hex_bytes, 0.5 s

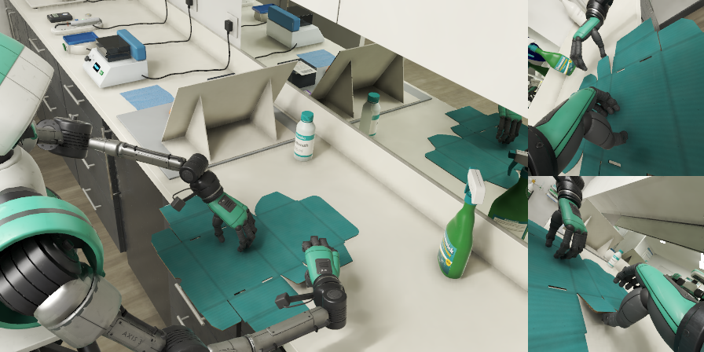R 153 912 930, -5 76 65, -6 -65 76, 62, tips 15 8 124, 21 85 125, 4 85 125, -12 86 122, -27 88 109. L -35 938 1029, 5 99 9, -88 0 47, 43, tips 15 -17 125, 21 -75 125, 4 -76 125, -12 -77 122, -28 -79 109. Base. Camera 956, 3 58 82, 100 -5 0

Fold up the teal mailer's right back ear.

8E49E67FBA0289271D6C37F38057F98007E48008017E77FD8017FA8007F97E080180080080080080080083A8008008007F37EF7FD800800800800800800800800800800800800
